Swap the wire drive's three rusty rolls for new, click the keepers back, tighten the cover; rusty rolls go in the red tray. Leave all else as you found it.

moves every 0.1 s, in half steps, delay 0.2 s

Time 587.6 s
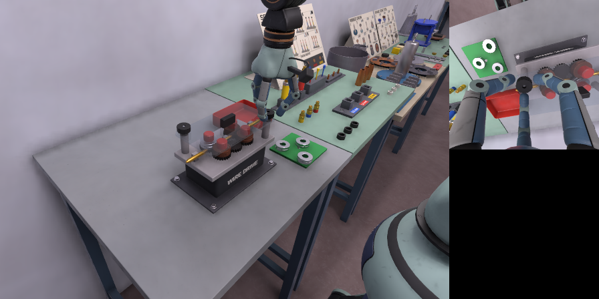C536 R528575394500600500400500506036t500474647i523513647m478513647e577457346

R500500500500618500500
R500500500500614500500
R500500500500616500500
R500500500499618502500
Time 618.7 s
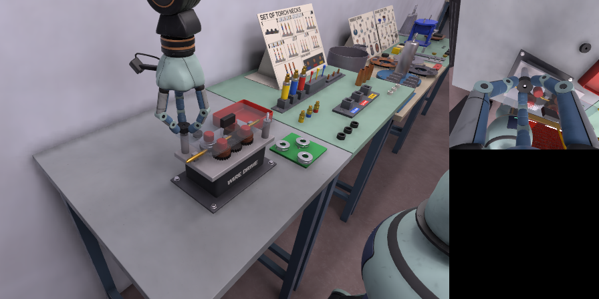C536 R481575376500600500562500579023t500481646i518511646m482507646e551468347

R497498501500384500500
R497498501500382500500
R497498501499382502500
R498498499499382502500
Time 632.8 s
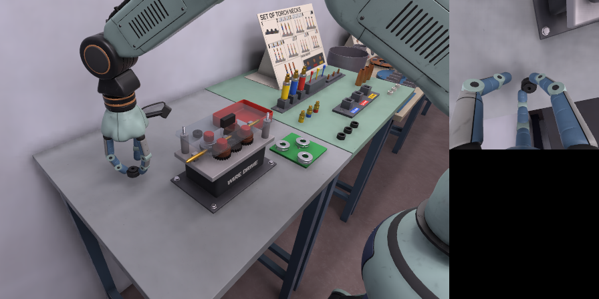C536 R452601373500600500501500400034t500467647i519508652m480508652e525496351

R501504485555502502500
R500506487555500502500
R499508488557500501500
R500510487559500502500
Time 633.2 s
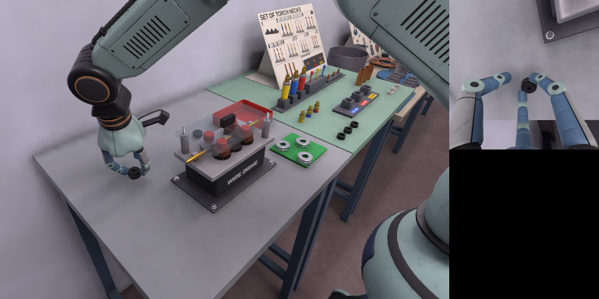C536 R452602372500595531501531405034t500467647i519508652m480507652e524493343

R500510487557500501500
R500512487557500501500
R499514488556500503500
R499516488558500504500
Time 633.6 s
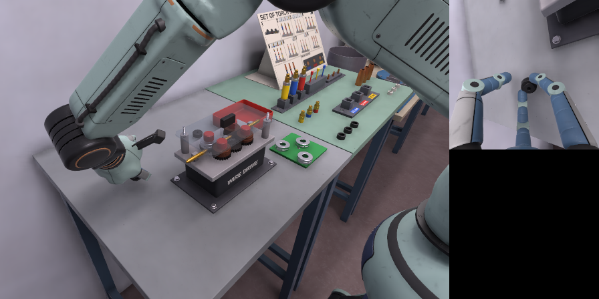C536 R452603371500574567501567426034t500467647i519508652m480507652e519498331

R499516488557500501500
R500516491553502501500
R501512494535500502500
hold
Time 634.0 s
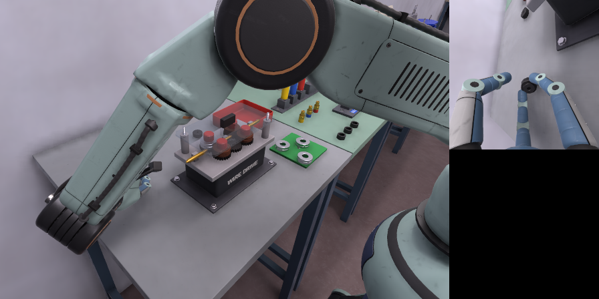C536 R452605369499540591500591460034t500467647i519508652m480507652e512513322

hold
hold
hold
hold
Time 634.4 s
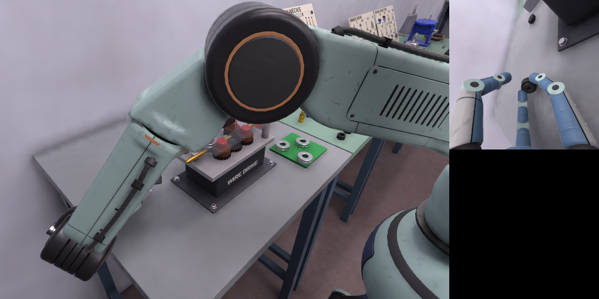C536 R452606369499531595500595469034t500467647i519508652m480507652e509521319

R500502500
R500508500
R500510500
R499506502
hold
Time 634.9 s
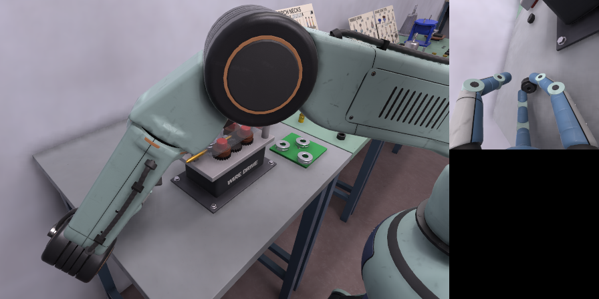C536 R452607369499531595500595469034t500467647i519508652m480508652e509522319

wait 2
Ri508506499m492506499
hold
Ri508506499m493507499
Ri509506498m492506498
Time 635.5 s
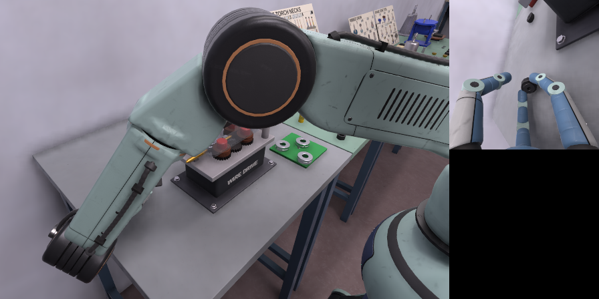C536 R452607369499531595500595469035t500467647i520509652m479508651e509522319

Ri504504498m496504498
Ri502502497m498502497
Ri500501498
hold
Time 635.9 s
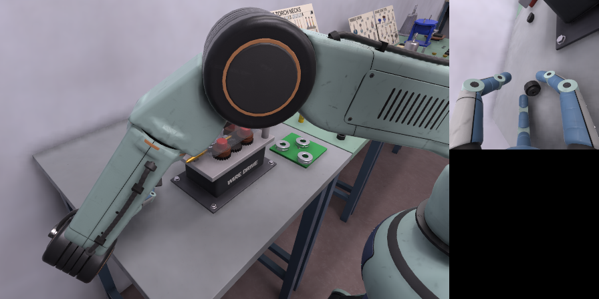C536 R452607369499531595500595469051t500467647i529516649m471516649e509522319

Ri500501499
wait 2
R500474500498502499500
R500450500494502499500
R500456504471500499500
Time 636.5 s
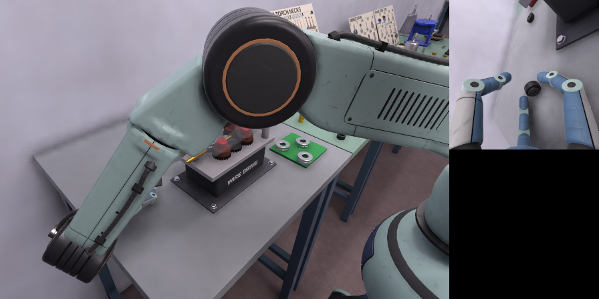C536 R452607369499531595500595469051t500467647i529517647m471516647e509522319

R501476512448500497500
R500484513436500498500
R500488513432500498500
R500488513432500498500
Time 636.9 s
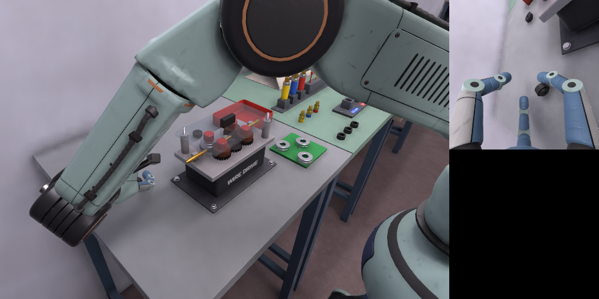C536 R452600370500550587501587450051t500467647i529517647m471517647e514508323

R500490513432502498500
R498492513432502498500
R497494514434500499500
R499494515433500500500
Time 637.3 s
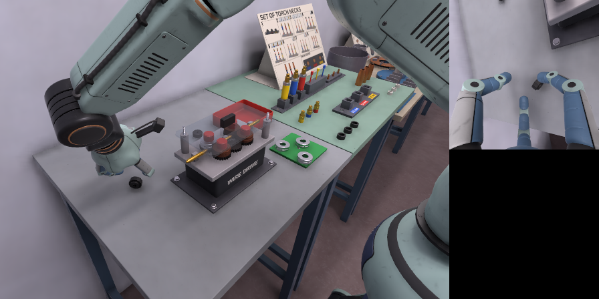C536 R452598371501585552501552415051t500467647i529517647m471517647e522494335

R498496513436500500500
R498500508460498500500
R499502502
R501502498496500498500
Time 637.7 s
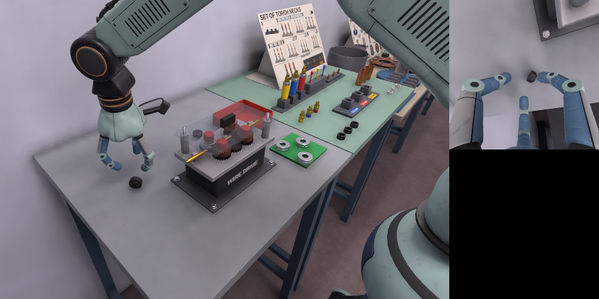C536 R452597373500600507500507400051t500467647i529517647m471517647e526494348

hold
hold
hold
hold
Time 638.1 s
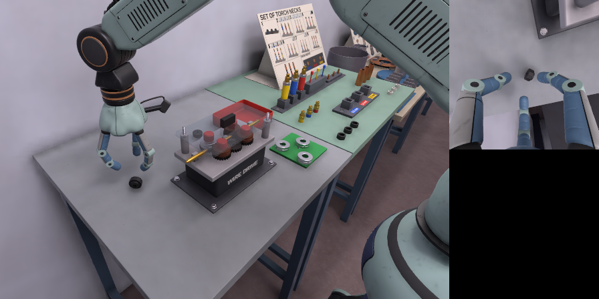C536 R451598373500600500501500400051t500467647i529517647m471517647e525495351

hold
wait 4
R502526501499498502500i499499500m501500500
R504552502
R502554501500498500500
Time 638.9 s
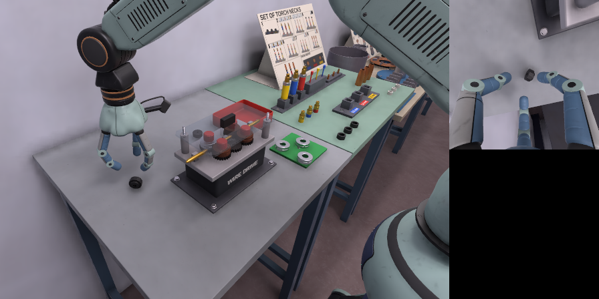C536 R451598373500600500501500400051t500467647i529517647m471517647e525495351

R500542500500496500500
R500522500
R502506501
hold
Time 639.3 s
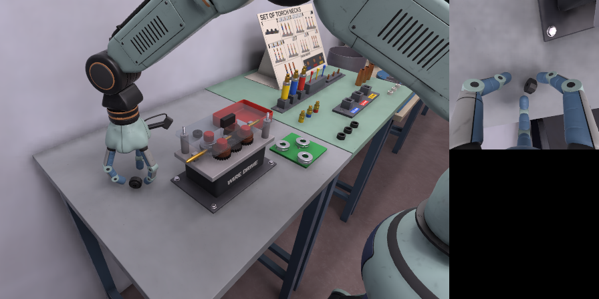C536 R452609373500600499503499400050t500467647i528516647m471517647e523500352

hold
Ri492495500m509495500
Ri492495502m508495502
Ri492495502m508495502
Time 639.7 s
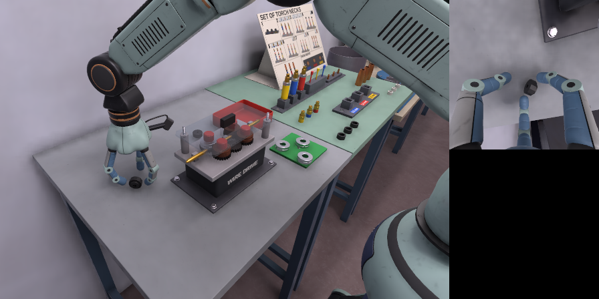C536 R452609373500600499503499400049t500467647i528516647m472516647e523500352

Ri492495501m509495501
Ri489494499m511494499
Ri489495500m511495499
R500502500i488496499m513495498
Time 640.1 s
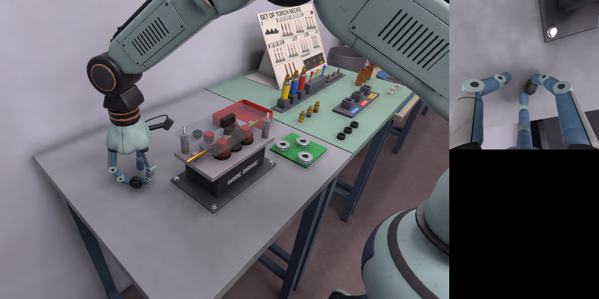C536 R452609373500600499503499400036t500467647i520510649m480511650e523500352

Ri485497497m515496497
Ri484498495m515497496
hold
Rm515499495
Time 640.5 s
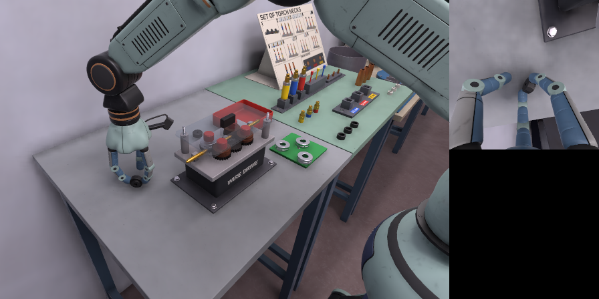C536 R452609373500600499503499400033t500467647i519507652m480508652e523500352

hold
R500502500
R500494500
R498486499506502501500
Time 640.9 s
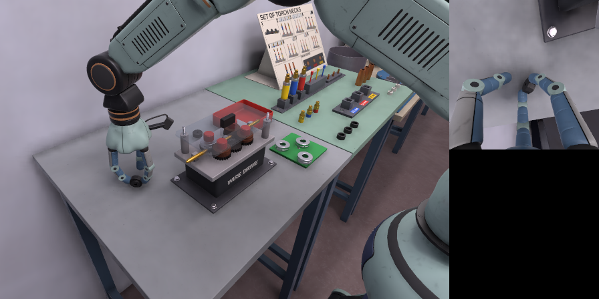C536 R452609373500600499503499400033t500467647i518507652m480508652e523500352

R500484496526502502500
R503486490544500502500
R500488487553500501500
R498488486557500501500
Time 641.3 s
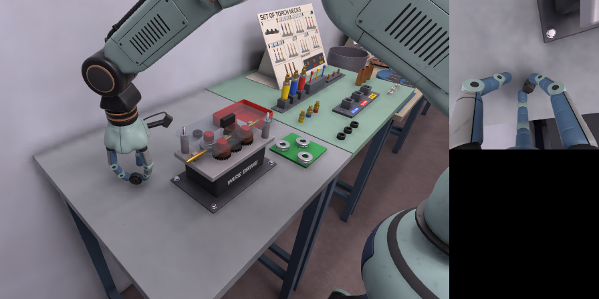C536 R452606373500599512502512401034t500467647i518507652m480508652e524497349

R499492488557500501500
R499494488556500503500
R502502487556500503500
R500508487557500501500
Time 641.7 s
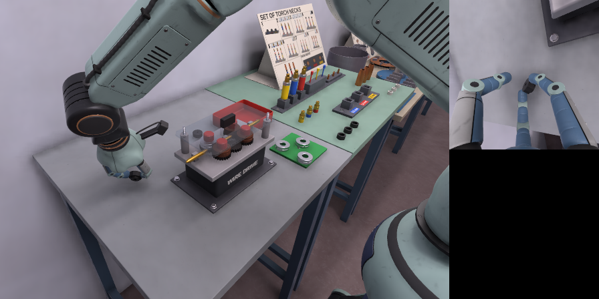C536 R452603372499586551502551414034t500467647i518507652m480508652e522495337

R499514488557500501500
R499516488558500504500
R499516488558500504500
R501516489555500502500
